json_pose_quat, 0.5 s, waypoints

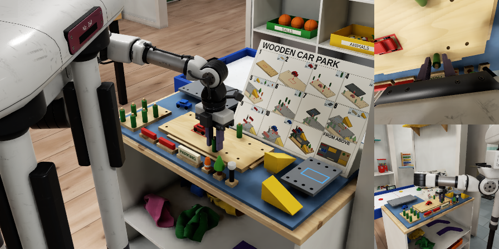R 534 -332 52, 0 0 -100, -61 -79 0, 28. Base. Camera -598 -461 757, 86 16 -49, 16 -99 -4
{"arm": {"position": [0.534, -0.332, 0.052], "rotation": [0.000, 0.947, -0.321, 0.001], "gripper": 0.028}, "base": [0.000, 0.000, 0.000]}

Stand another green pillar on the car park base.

{"arm": {"position": [0.534, -0.332, 0.065], "gripper": 0.034}}
